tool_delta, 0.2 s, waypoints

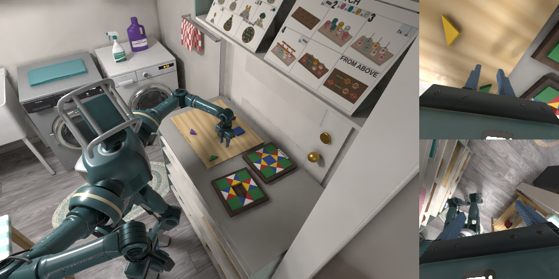R -178 785 240, 0 100 0, -19 0 -98, 110. L 86 1033 979, 0 100 0, 67 0 -74, 36. Base. Camera 1099, 0 72 70, 100 0 0

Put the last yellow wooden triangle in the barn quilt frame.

L527453503501499492500 B500500500
